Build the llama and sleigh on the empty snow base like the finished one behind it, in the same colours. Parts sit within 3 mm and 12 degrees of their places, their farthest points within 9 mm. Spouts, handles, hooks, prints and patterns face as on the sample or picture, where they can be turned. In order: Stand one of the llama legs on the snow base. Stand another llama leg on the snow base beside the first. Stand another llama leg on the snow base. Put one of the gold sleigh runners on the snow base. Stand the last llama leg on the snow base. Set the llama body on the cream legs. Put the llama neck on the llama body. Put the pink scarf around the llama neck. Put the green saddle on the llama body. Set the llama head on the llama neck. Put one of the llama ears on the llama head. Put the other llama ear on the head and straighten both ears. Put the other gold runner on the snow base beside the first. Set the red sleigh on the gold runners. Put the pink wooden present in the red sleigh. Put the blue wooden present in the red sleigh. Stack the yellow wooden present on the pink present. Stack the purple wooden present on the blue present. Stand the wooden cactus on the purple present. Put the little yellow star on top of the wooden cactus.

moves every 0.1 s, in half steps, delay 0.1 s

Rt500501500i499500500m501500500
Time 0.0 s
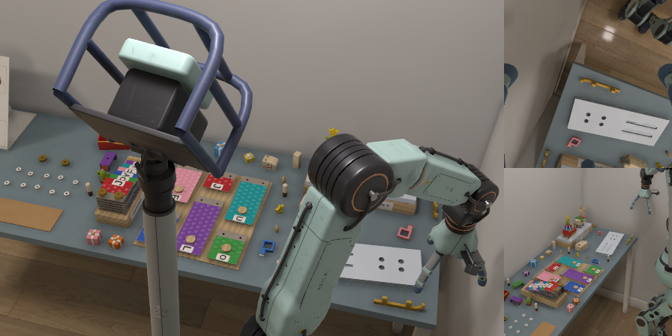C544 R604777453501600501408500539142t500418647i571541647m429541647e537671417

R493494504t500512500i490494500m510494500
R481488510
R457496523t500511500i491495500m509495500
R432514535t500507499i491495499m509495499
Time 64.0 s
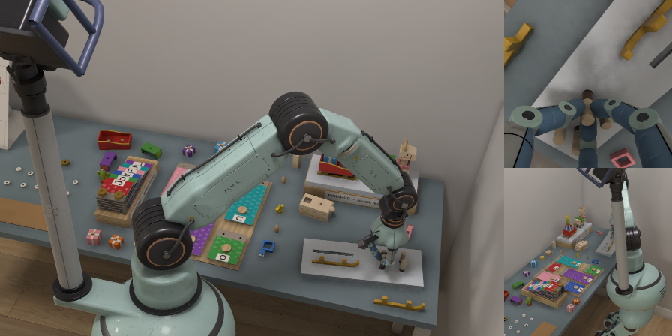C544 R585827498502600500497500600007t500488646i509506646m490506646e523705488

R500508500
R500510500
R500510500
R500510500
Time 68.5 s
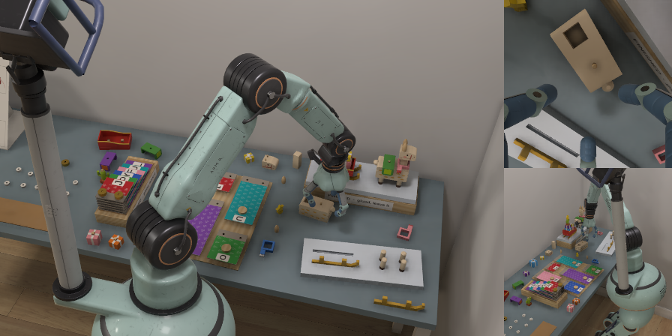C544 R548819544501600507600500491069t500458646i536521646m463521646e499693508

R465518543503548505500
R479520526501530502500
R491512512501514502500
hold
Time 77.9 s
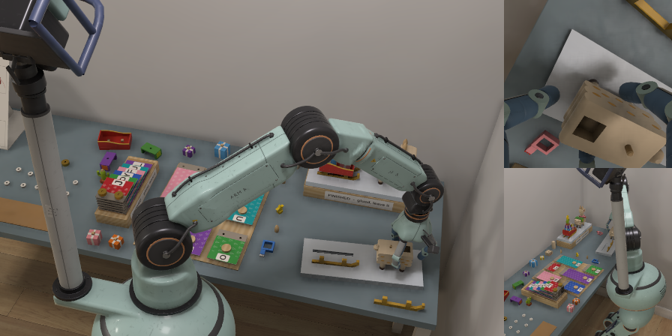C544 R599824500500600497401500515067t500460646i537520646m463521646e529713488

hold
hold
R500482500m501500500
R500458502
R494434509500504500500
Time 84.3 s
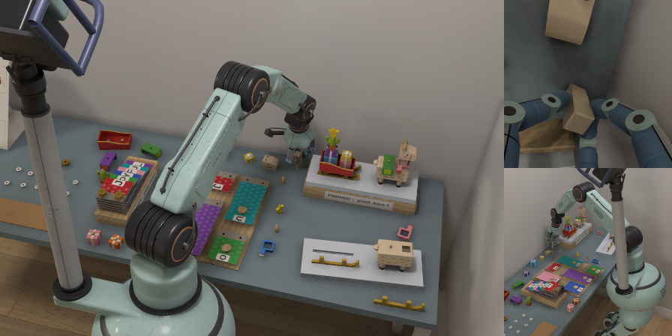C544 R534831602506597523555477580014t500472647i506505646m492505646e493714532

Rt500530484m530482472
hold
hold
R502480499
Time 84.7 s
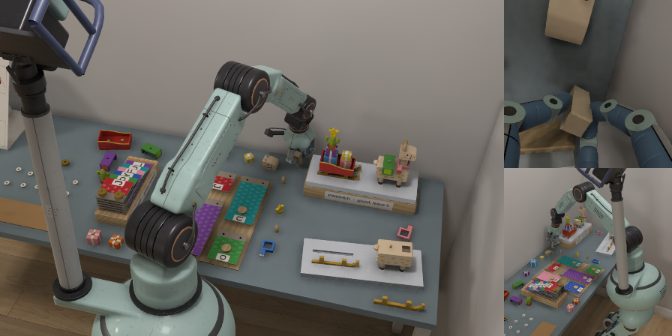C544 R534831602506597523555477580009t500474646i505504645m495504644e493715532

R503458497
R510432486498498500500
R516412475
R523396466498496501500
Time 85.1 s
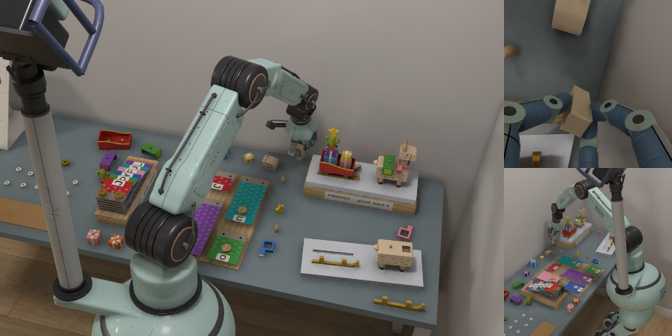C544 R536819600507597523554477581009t500474646i505504645m495504644e492709529

R524390461496494501500
R526388459496494501500
R526386459496494501500
R528386460496494501500
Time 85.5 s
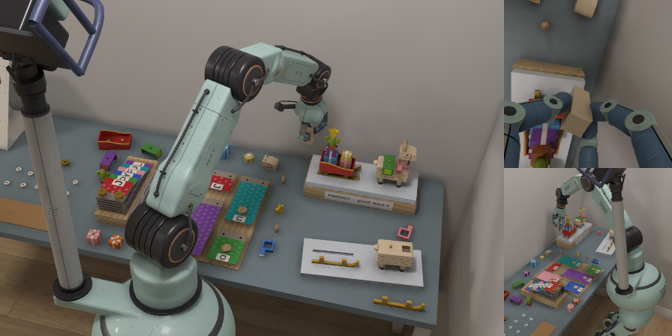C544 R542792590505598521550479584009t500474646i505504645m495504644e489693517

R529392456496494501500
R536402445496494501500
R544422430496492501500
R553468418494488501500
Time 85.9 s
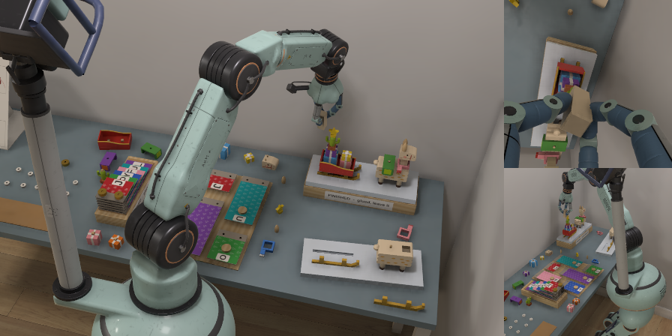C544 R549772580504598519547482587009t500474646i505504645m495504644e488687510

R559512407493488502500
R563536402493488502500
R563542402493486502500
R563544402493486502500
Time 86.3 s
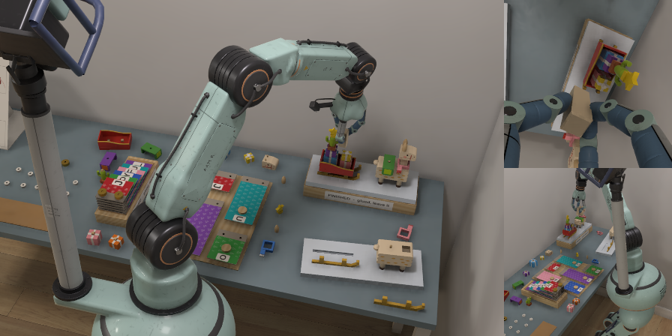C544 R564776557501599514537487592009t500474646i505504645m495504644e496687501

R563546402494488501500
R563548402494488501500
R560548403493486502500
R560548405493486502500
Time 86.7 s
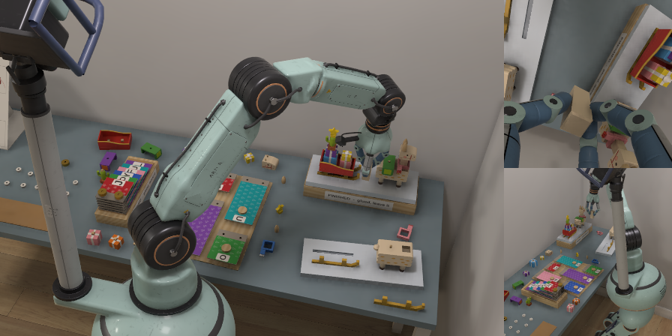C544 R576785538498599510529491595009t500474646i505504645m495504644e503690498

R559548407494488501500
R558550405494488501500
R557550409494488501500
R553550416494490501500
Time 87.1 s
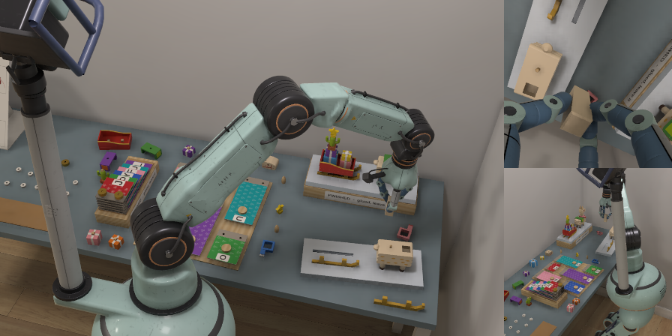C544 R589796517496600506519495598009t500474646i505504645m495504644e515697492

R547548425496490501500
R534542446498492501500
R519532472
R507518489
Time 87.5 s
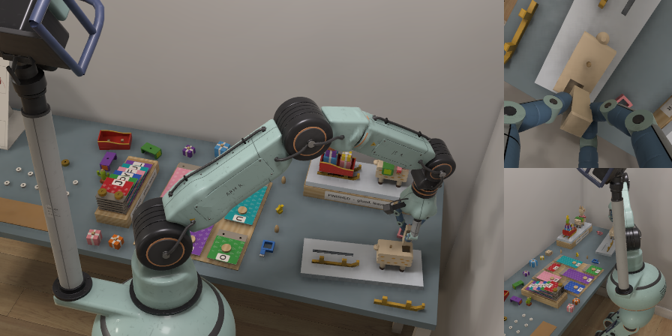C544 R599806503494600503513498599009t500474646i505504645m495504644e525708486

R501506496498500500500
hold
hold
hold
R500504500
